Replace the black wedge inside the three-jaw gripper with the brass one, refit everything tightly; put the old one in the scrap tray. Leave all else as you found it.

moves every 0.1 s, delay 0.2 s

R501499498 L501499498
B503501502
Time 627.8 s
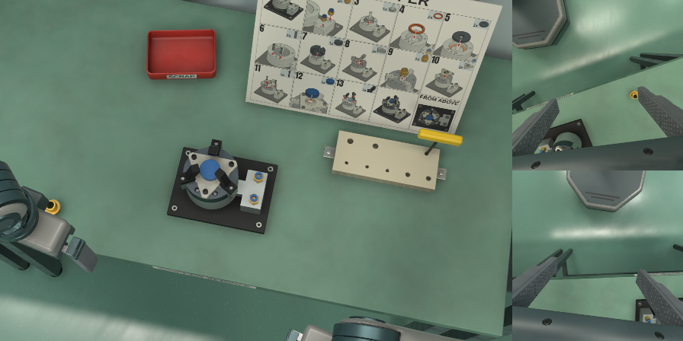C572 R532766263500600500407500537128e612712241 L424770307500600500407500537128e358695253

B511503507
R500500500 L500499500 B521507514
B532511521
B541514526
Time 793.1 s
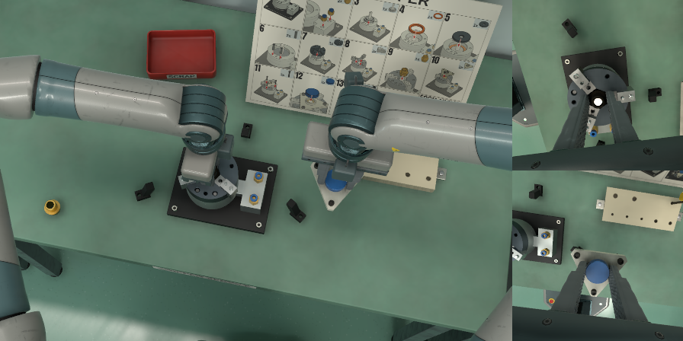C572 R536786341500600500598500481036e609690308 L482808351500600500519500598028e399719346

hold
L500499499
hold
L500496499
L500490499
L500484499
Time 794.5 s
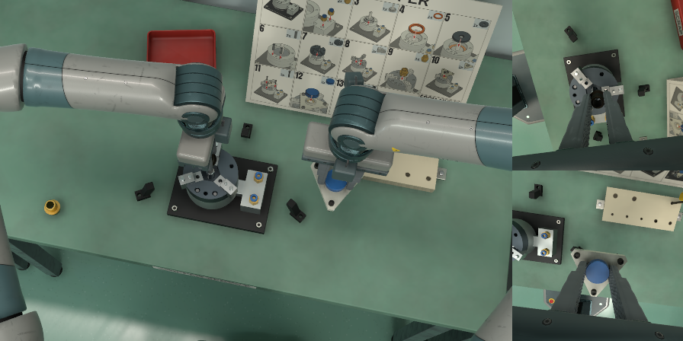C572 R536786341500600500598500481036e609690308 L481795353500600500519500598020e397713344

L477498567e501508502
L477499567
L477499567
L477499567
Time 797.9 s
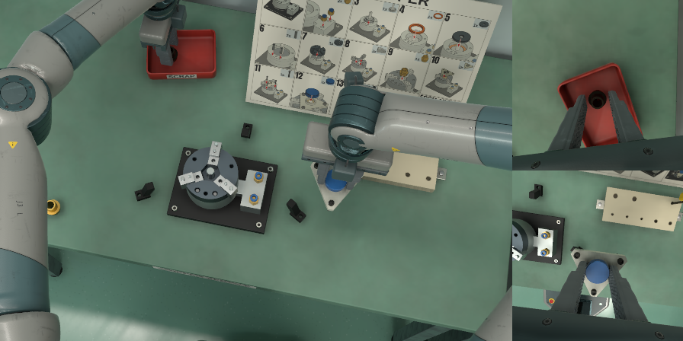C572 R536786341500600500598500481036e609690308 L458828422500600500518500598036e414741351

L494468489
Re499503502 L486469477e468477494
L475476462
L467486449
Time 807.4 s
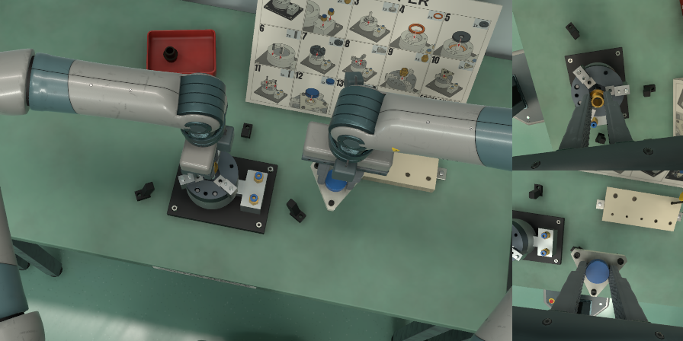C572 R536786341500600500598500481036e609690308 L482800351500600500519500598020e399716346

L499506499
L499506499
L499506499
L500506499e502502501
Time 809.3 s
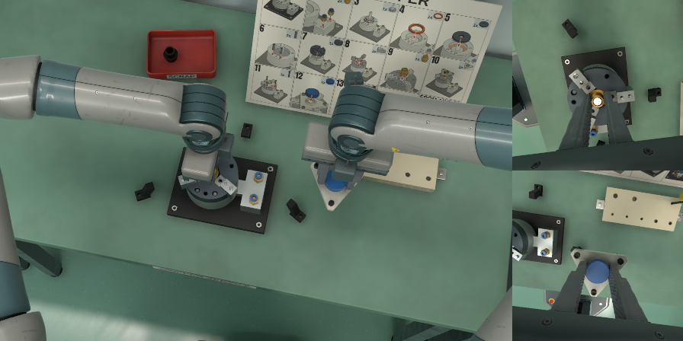C572 R536786341500600500598500481036e609691308 L482807351500600500519500598020e399720346

hold
L499495499
L500489499
R494499500 L496480498501501500500
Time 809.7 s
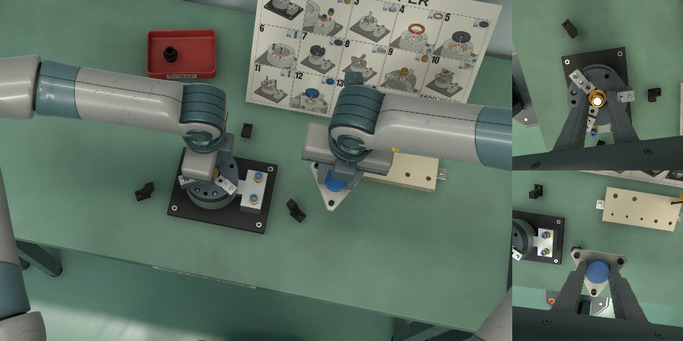C572 R536786341500600500598500481036e609690308 L482807351500600500519500598029e399720346

R486499501 L489473498501503500500
R472499504 L474473497500507500500
R458498507 L459478496500510500500
R447498510 L446486495500513500500e449496478
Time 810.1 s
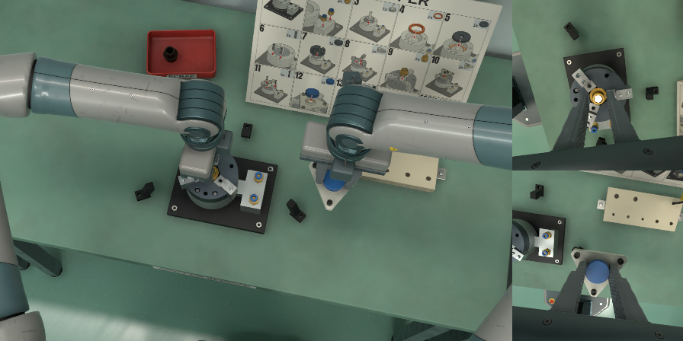C572 R535786341500600500598500481036e608690309 L481802351500600500520500598029e398717345

R441499511 L440493495500515500500e444500474
R440499511 L438497495500516500500e442503470
R440499510 L438499494500516500500e444506467
R440499510 L439499494500516501500
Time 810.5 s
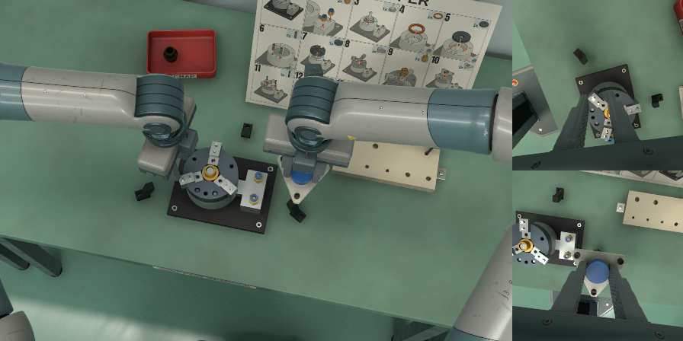C572 R519786344500600500598500481036e594689317 L465797350500600501533499594029e382715339

R441499510 L439499494500516501500
R442502510 L441499494499516501500
R446507510e447508515 L444499495500515501500
R458515507e457512513 L454499495500512501500
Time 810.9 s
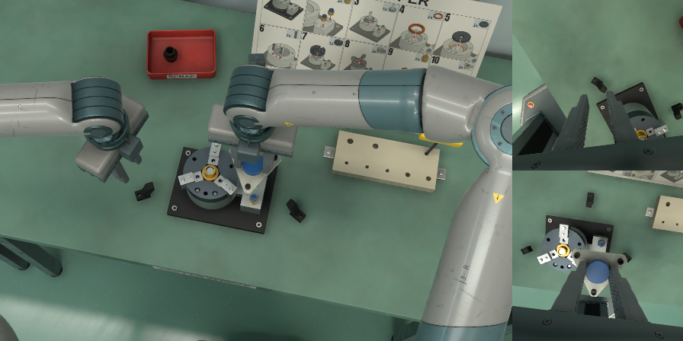C572 R499786348500600500598500481036e575690325 L444796348500600501551499586029e363717327

R474523504 L466499496500509501500
R489525501 L480499497500506501500
R498523501
R500515499
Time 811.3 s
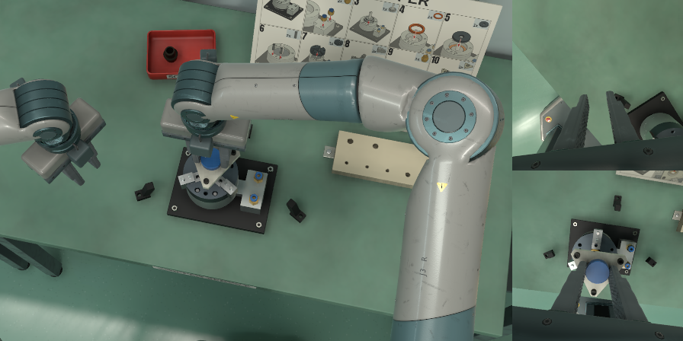C572 R484789351500600500598499481036e560693329 L428797347501600500562499578029e349720314

L500499499
hold
hold
hold
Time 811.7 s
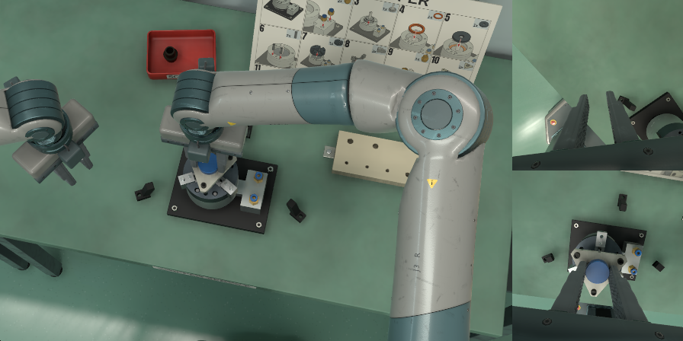C572 R482797351500600500598500481036e558697331 L425797347500600500565500576029e348721312

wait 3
R502499499 L501498499
L502498499
hold
R502498499
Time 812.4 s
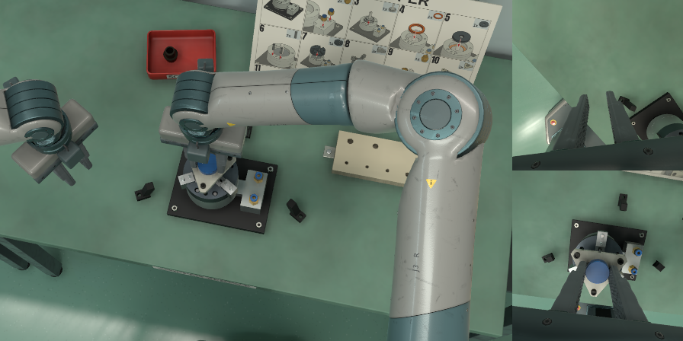C572 R482797351500600500598500481036e558697331 L425797347500600500565500576029e348721312

hold
hold
hold
R501500499
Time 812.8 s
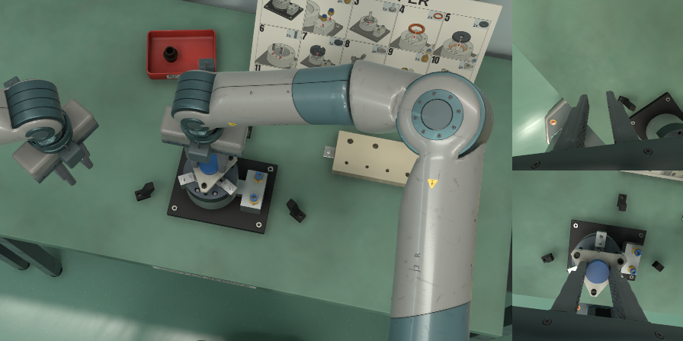C572 R482797351500600500598500481036e559697331 L425796347500600500565500576029e348721313

R501502499
R501504499
R501505499500501500500
R501506499
R501507499
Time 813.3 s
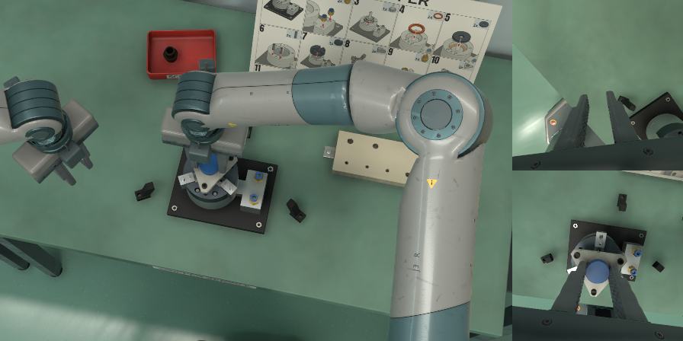C572 R482798352500600500598500481036e559697331 L425797347500600500565500576029e348721313

R501507499
R501506499
R501506499
R500506499
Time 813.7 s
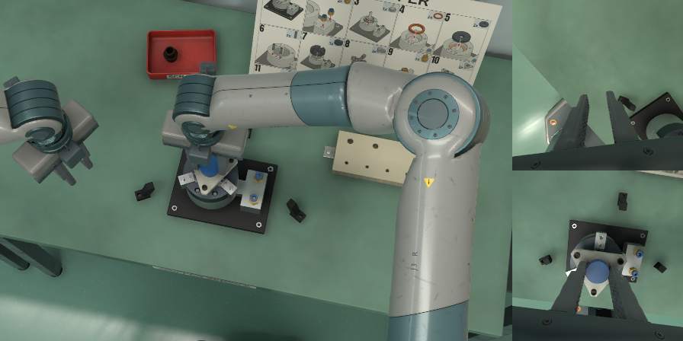C572 R482800352500600500598500480036e558699332 L425797347500600500565500576029e348721313

R500506498
R500506499
R501506499
R501506499
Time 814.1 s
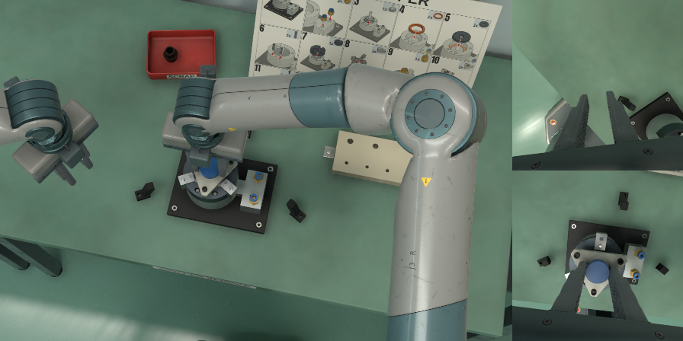C572 R482803352500600500598500480036e558700332 L425797347500600500565500576029e348721313

R501506498
R501506498
hold
hold
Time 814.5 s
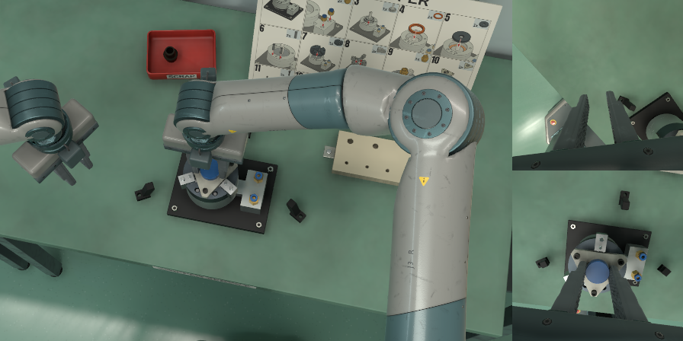C572 R482805352500600500598500480036e557702333 L425797347500600500565500576029e348721313

R501501499500500500540
R501501499500500500540
R501500499500500500540
R501499499501500500528
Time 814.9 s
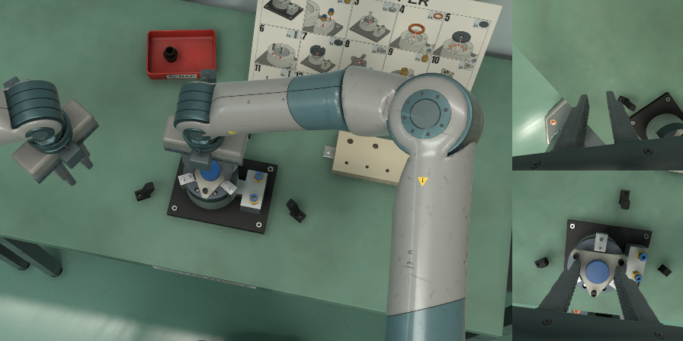C572 R482806351500600500598500480054e557702333 L425796347500600500565500576029e348721313

hold
hold
R501498499
R501492499
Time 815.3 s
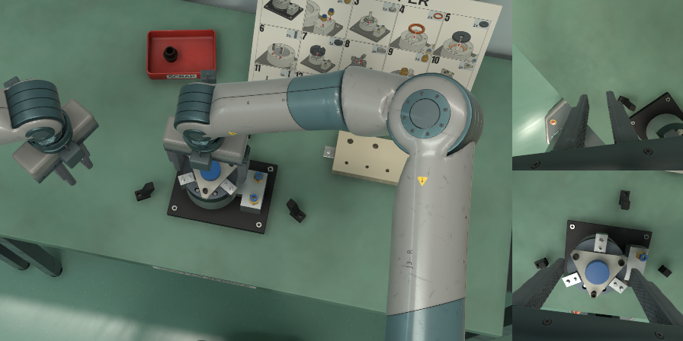C572 R482806351500600500598500480104e557702333 L425797347500600500565500576029e348721313

R501483499
R506471500
R514463501
R530465504
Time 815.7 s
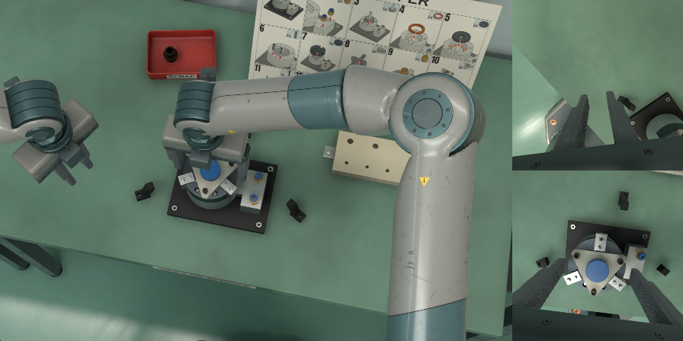C572 R482803352500600500598500480104e557701332 L425797347500600500565500576029e348721313

R546473506
R560485508
R566493509e555498485
R568498509e555502484
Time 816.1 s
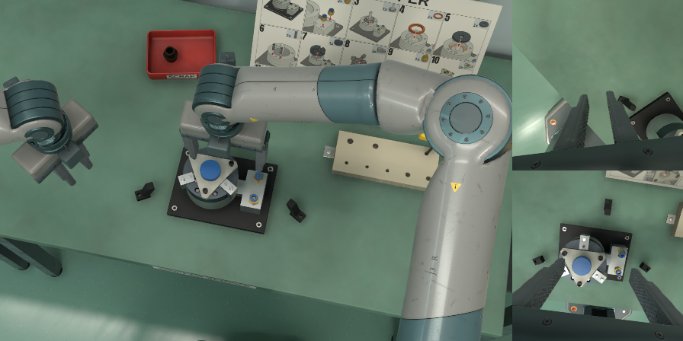C572 R492793353500600501598500480104e566695329 L425796347500600500565500576029e348721313

R569499510e554504482
R569499510e554507480
R570499511e552508478
R569499510500499500500e549509477
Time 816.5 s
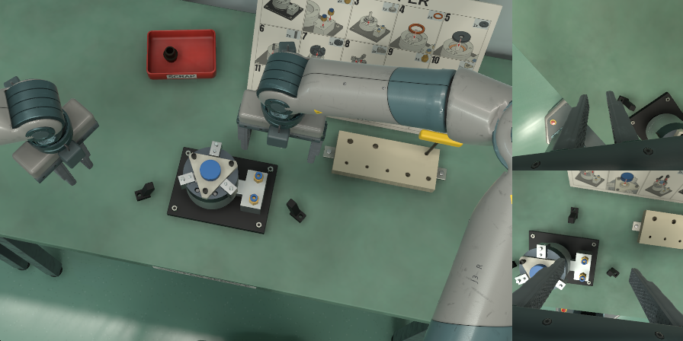C572 R515792357500600501598500480104e585695324 L425796347500600500565500576029e348721313

R569499510e546509476
R569499510e543511476
R569499510e540511475
R570499510e537511475
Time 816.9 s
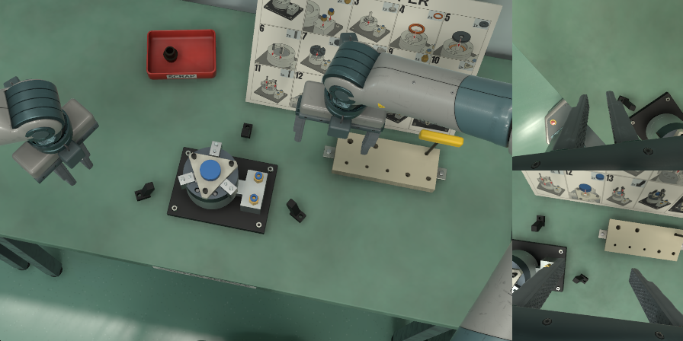C572 R538792361499600500598501481104e603697315 L425796347500600500565500576029e348721312

R570500510e534510475
R569500510
R568500510
R564505509500500499500
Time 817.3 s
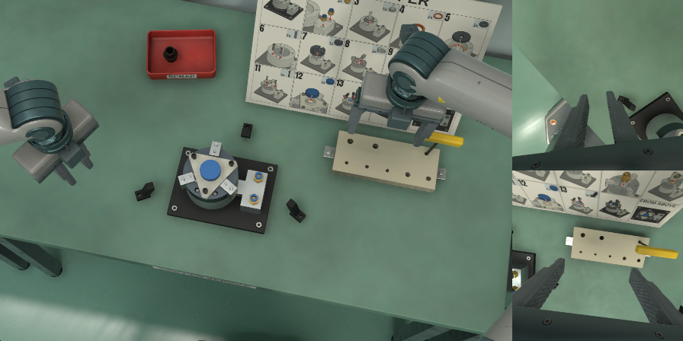C572 R559792365499600500598501481104e617700306 L425796347500600500565500576029e348721312

R556511508
R540517505
R523519503
R509515501
